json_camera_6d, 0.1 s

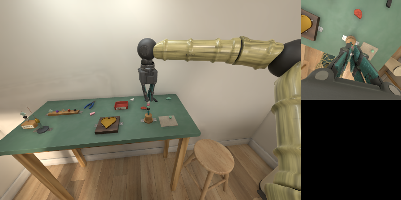R -12 -17 603, 0 85 53, 97 -14 21, 10. Camera 469, 0 -85 -53
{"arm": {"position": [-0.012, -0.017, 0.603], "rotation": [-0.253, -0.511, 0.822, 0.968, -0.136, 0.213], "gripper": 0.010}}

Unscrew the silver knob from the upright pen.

{"arm": {"position": [-0.012, -0.017, 0.602], "rotation": [-0.288, -0.505, 0.814, 0.958, -0.155, 0.243], "gripper": 0.007}}
